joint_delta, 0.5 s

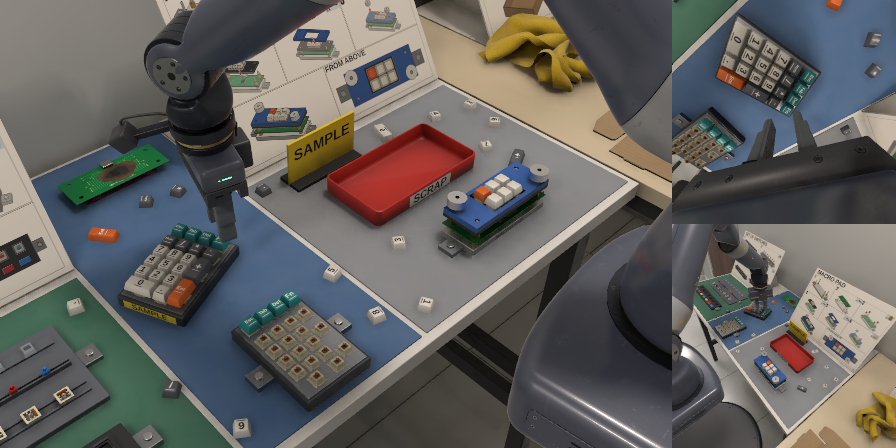R joints -20 55 75 -4 52 136, 548 165 869, -1 -6 -100, 92 -40 2, 28. Torso joints 539. Base. Camera -10 604 1477, 49 -57 -66, -76 -65 0

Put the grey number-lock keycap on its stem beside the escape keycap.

R546706076499756628500
